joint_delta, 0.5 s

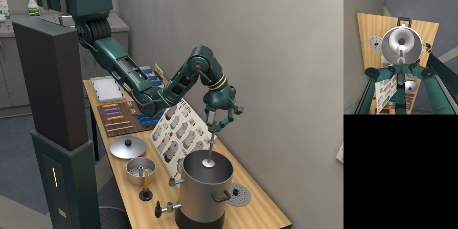R joints 93 53 95 25 -111 161, 99 -522 1204, 2 1 -100, -54 84 -1, 4, tips 0 -9 151, 9 5 151, -9 5 151. Torso joints 778. Base. Camera -652 -822 1734, 72 45 -52, 56 -83 6

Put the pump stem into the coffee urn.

R500386484484622447502t500515490i479489486m521487485 B500500500
